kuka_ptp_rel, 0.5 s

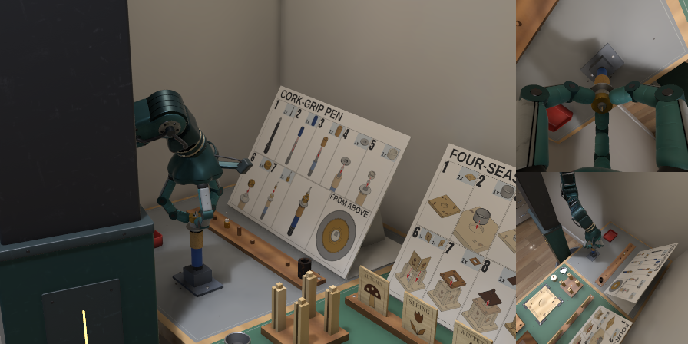R joints 109 -14 123 29 -82 135, 49 -259 927, 1 1 -100, -49 87 1, 21, tips 0 -19 135, 16 9 135, -16 9 135. Torso joints 811. Base. Camera -1234 183 1584, 85 -37 -38, -40 -91 0

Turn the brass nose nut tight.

PTP_REL {A1 -7.80, A2 -2.57, A3 2.11, A4 -19.45, A5 9.60, A6 30.45}
GRIP(23.5)
SET_thumb({thumb_x 0.0, thumb_y -5.5, thumb_z 2.2})
SET_index({index_x 7.7, index_y 3.7, index_z 3.9})
SET_middle({middle_x -7.1, middle_y 3.5, middle_z 3.7})
